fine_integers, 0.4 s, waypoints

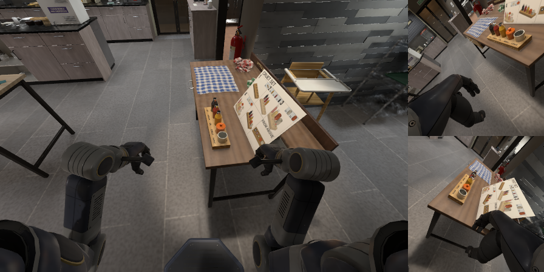R 382 -211 983, 0 0 -100, 100 -1 0, 39, tips 15 20 124, 24 74 125, 6 74 125, -10 40 66, -22 39 60. L 383 218 993, 0 0 -100, -100 0 0, 40, tips 15 -19 124, 24 -74 126, 7 -75 125, -10 -40 66, -22 -39 60. Base. Head 0 49. Camera 110 -2 1460, 66 0 -75, 0 -100 0
38175,-21104,98347,-22266,-22125,-55,3943,1500,1975,12418,2371,7443,12529,608,7394,12534,-1021,4040,6609,-2157,3894,5965,38265,21823,99252,-22166,22255,98,4026,1453,-1908,12442,2374,-7409,12552,665,-7459,12528,-971,-4012,6617,-2167,-3882,5972,0,0,0,16,8492

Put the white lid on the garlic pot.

38180,-21052,98354,-22271,-22130,-52,3987,1511,1950,12419,2386,7473,12548,605,7413,12540,-1028,4046,6621,-2135,3896,5985,38273,21876,99234,-22172,22259,100,4021,1463,-1980,12434,2371,-7404,12554,667,-7453,12531,-978,-4013,6578,-2112,-3928,5952,285,-4898,1059,30,8491
